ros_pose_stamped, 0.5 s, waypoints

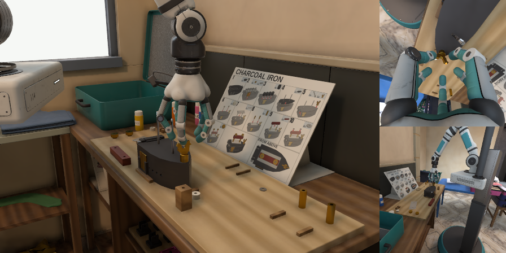R 474 65 165, -2 4 -100, 100 -1 -2, 52, tips 0 -34 147, 32 -11 147, 20 28 147, -20 27 147, -32 -11 147. Base. Camera 398 -746 428, 10 95 -29, 99 -10 -1
pose: {position: {x: 0.4735, y: 0.0646, z: 0.1652}, orientation: {x: -0.710, y: -0.703, z: -0.007, w: 0.022}}
gripper: {position: 0.0523}
thumb: {thumb_x: 0.0000, thumb_y: -0.0344, thumb_z: 0.1469}
index: {index_x: 0.0323, index_y: -0.0107, index_z: 0.1469}
middle: {middle_x: 0.0202, middle_y: 0.0276, middle_z: 0.1469}
ring: {ring_x: -0.0199, ring_y: 0.0273, ring_z: 0.1466}
little: {little_x: -0.0321, little_y: -0.0108, little_z: 0.1467}
base: {forward: 0.0000, left: 0.0000, turn_left: 0.000}

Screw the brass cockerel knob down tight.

pose: {position: {x: 0.4891, y: 0.0591, z: 0.1663}, orientation: {x: -0.603, y: -0.798, z: 0.001, w: 0.001}}
gripper: {position: 0.0524}
thumb: {thumb_x: 0.0000, thumb_y: -0.0346, thumb_z: 0.1473}
index: {index_x: 0.0325, index_y: -0.0110, index_z: 0.1472}
middle: {middle_x: 0.0203, middle_y: 0.0277, middle_z: 0.1468}
ring: {ring_x: -0.0203, ring_y: 0.0272, ring_z: 0.1468}
little: {little_x: -0.0318, little_y: -0.0106, little_z: 0.1472}
base: {forward: 0.0001, left: -0.0001, turn_left: 0.000}
